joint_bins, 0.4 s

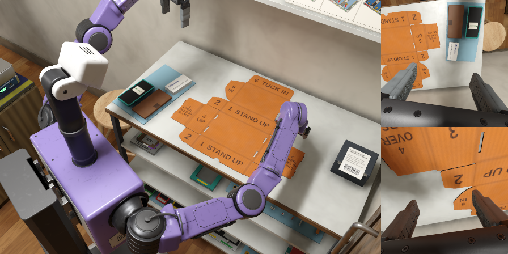R joints 79 23 117 51 -90 -84 32, 755 -189 70, 46 17 -87, -30 95 3, 94. L joints 144 5 16 32 48 -151 66, 556 251 410, 0 0 -100, 0 100 0, 94. Torso joints 663. Base. Camera -91 -623 1131, 40 49 -77, 77 -63 0

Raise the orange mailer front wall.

122 126 135 125 118 130 123 255 127 128 128 127 129 127 129 255 128 128 128 128
